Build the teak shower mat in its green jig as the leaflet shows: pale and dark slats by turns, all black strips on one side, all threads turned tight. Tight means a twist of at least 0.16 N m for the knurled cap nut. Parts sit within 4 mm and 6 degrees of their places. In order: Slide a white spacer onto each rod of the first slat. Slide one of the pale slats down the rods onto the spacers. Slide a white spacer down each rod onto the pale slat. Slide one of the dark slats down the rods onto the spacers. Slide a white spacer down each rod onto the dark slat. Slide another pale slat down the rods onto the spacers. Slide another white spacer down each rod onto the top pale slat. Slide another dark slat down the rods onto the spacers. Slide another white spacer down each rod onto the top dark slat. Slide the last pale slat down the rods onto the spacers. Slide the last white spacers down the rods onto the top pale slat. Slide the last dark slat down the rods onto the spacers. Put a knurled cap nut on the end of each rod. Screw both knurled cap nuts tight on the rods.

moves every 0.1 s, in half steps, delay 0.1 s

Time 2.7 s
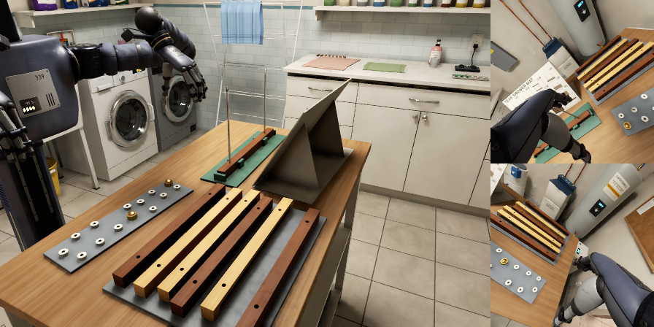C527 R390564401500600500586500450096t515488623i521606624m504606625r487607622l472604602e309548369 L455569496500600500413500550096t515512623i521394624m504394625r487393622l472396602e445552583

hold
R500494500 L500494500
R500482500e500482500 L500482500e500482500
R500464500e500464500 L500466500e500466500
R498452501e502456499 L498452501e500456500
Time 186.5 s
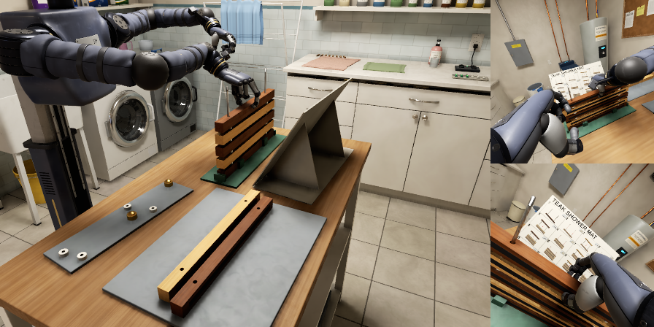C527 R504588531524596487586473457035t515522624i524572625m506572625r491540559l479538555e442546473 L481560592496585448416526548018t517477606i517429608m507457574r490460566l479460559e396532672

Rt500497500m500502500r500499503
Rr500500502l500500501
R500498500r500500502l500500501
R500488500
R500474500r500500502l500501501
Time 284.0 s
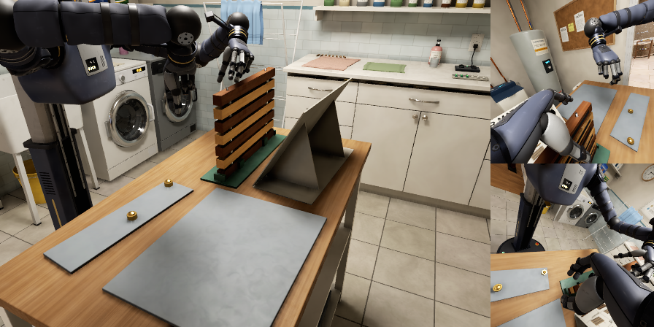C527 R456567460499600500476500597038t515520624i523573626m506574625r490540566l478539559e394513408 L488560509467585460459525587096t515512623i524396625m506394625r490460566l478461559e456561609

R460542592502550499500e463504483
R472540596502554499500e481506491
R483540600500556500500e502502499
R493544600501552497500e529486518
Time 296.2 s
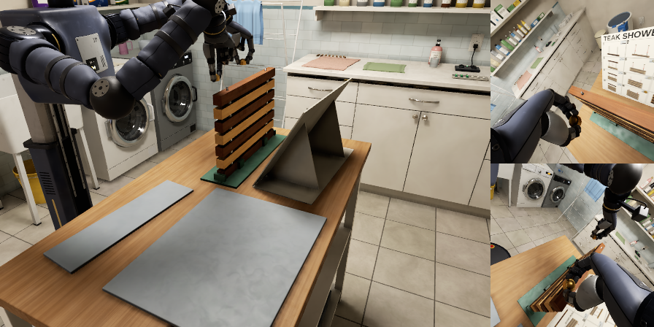C527 R484555499500600500507500600017t515530624i524562625m506562625r490543555l478541551e432551444 L503556565499600499419499441017t515468624i524436625m506436625r490457556l478458551e452512625

R555510508501494497500 L562502514502482499500
R540510492 L547508494502492499500
R521506489 L528508489
R508502493500500500500 L510502492499500498500
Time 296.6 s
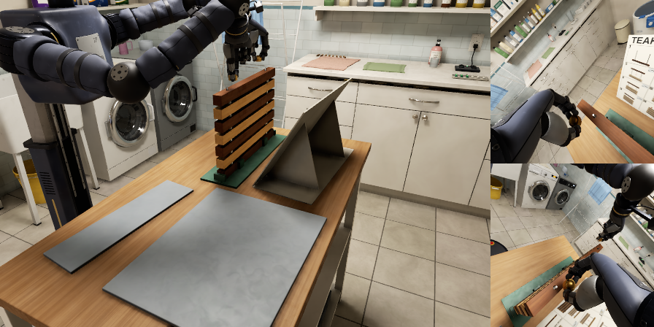C527 R495556501500600500503500600017t515530624i524562625m506562625r490543555l478541551e435547449 L515556568499600500427499431017t515468624i524436625m506436625r490457556l478458551e455513619

L501498497
hold
hold
hold
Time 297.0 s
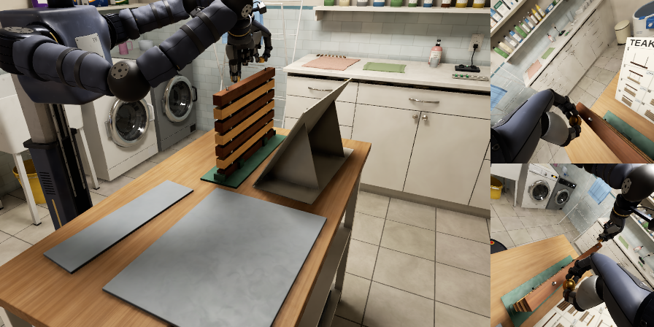C527 R495557501500600500503500600017t515530624i524562625m506562625r490543555l478541551e436547450 L516556568500600500427499431017t515468624i524436625m506436625r490457556l478458551e455513619

R501500497
hold
hold
hold
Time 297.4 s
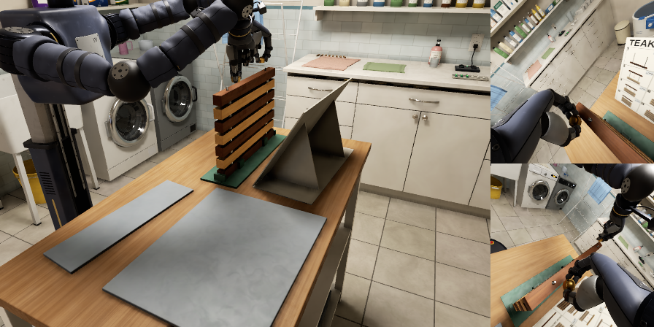C527 R495557500500600500503500600017t515530624i524562625m506562625r490543555l478541551e436547450 L516556567500600500427499431017t515468624i524436625m506436625r490457556l478458551e455513619

R489502500 L505504491
R478506498 L512508482
R472510496 L514510477
R472512494t503520493 L516512476
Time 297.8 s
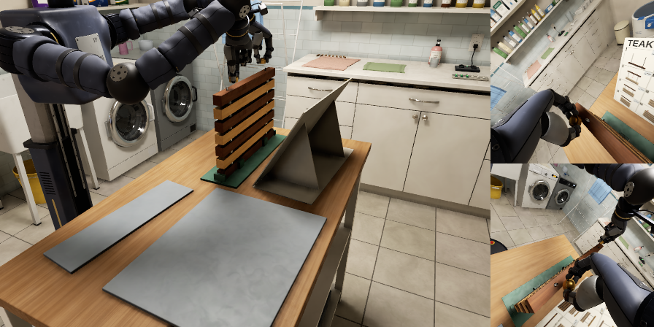C527 R492558500500600500503500600017t515530624i524562625m506562625r490543555l478541551e434550447 L518558565499600500427499431017t515468624i524436625m506436625r490457556l478458551e456514615

R480512499 L511512485t500482494m500510496
R492512501 L503512497
R499510503m499491497 L501510502
R499510503 L499510503
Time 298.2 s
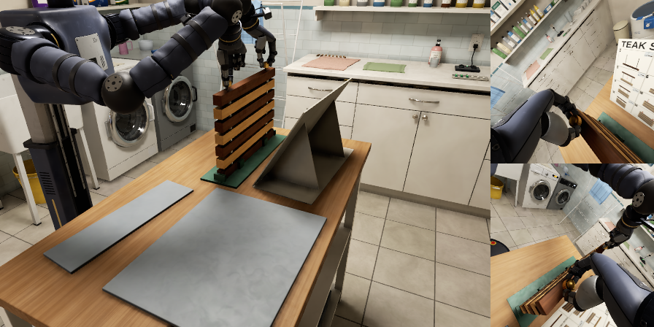C527 R489560500500600500503500600017t516530624i524562625m506562625r490543555l478541551e432553445 L520561562500600500427499431017t514468624i524436625m506436625r490457556l478458551e457516613

R498508501 L498508501
R499506498 L500506500
hold
hold
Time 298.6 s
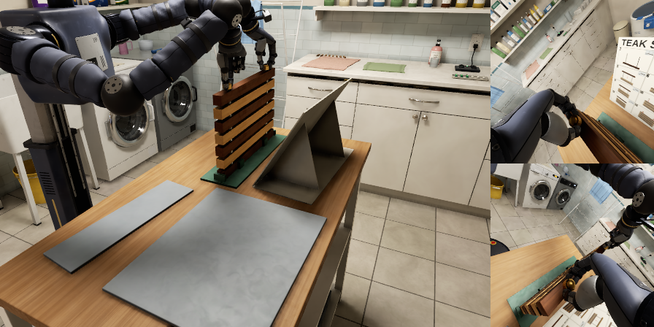C527 R489562500500600500503500600016t517530624i524563625m505561625r490543555l478541551e432554445 L520562562500600500427500431017t514468624i524436625m506436625r490457556l478458551e457516613

R500502500500532500500 L498502501500534500500e491496530
R500502500498568501500 L500502500500570500500
R498502501498590501500 L499502503500592500500
R500502500500600500500t500520493 L499504503500602500500t502481494e468520580
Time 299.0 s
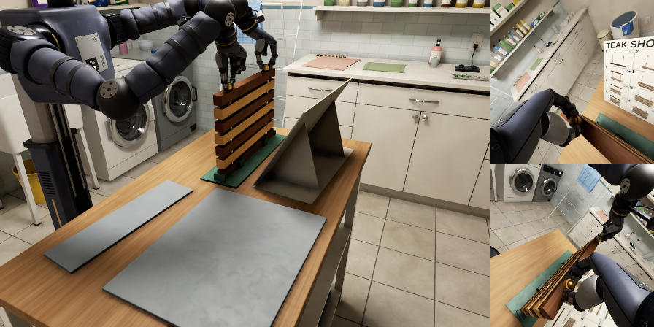C527 R489562500500600499536501593016t516530624i524562625m505561625r490543555l478541551e428557439 L520562562500600500408500460017t514468624i524437625m506436625r490457556l478458551e454517624

R502502499500602500500 L501504502500604500500
R502502499500600500500 L501504502500602500500
R502502499500594500500 L501504502498596501500
R502502499500588500500 L501504502498592501500
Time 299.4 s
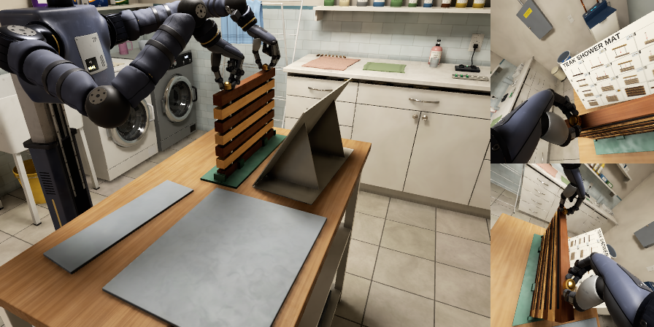C527 R489562500500600500590500543016t515530624i524562625m505561625r490543555l478541551e427558438 L520562563500600501406499535017t515468624i524436625m506436625r490457556l478458551e448523636

R502502499500584500500 L503504501500590500500
R502502499500584500500e527466528 L503504501500588500500e512522487
R502502499498584501500e528436521 L503502501500588500500e519530468
R502502499499582503500e529422523 L501504502500586500500
